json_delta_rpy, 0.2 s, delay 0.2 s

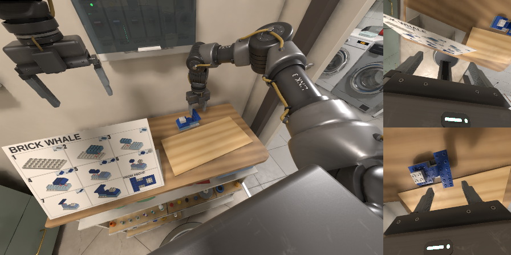R 620 -288 119, 0 0 -100, -1 -100 0, 68. L 498 101 401, 0 0 -100, 0 -100 0, 110. Head -24 48. Camera 123 -32 599, 61 -27 -74, -41 -91 0

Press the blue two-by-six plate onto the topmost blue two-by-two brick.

{"right": {"position": {"x": -27.8, "y": 0.4, "z": 15.5}, "rotation": {"roll": 0.2, "pitch": 0.2, "yaw": 0.0}, "grip": 0.65}}
